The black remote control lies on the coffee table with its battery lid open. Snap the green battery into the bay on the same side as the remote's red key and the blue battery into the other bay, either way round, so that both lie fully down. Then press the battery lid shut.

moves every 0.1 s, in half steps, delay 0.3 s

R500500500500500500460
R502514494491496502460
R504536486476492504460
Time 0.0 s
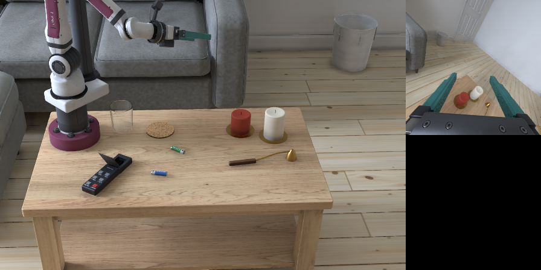C534 R500697673583532546556461427080

R504556476461488506466
R502572468446482509500
R499584463436478508500
R496590460430476509500
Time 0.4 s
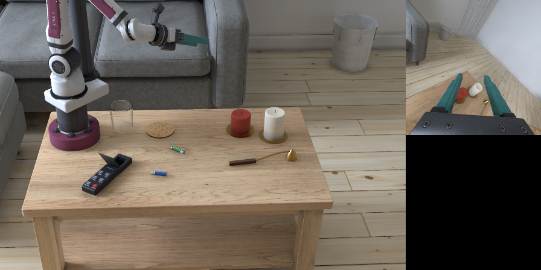C534 R501703671580539546560454435044

R490592460427474510500
R483590461427474512500
R477586461425476512500
R475582462425476512500
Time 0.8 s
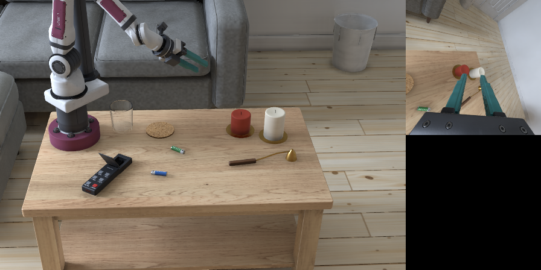C534 R500722663570564533571435475032

R472580464428472514500
R468580465430468515500
R463582468432462515500
R457588468437460521500
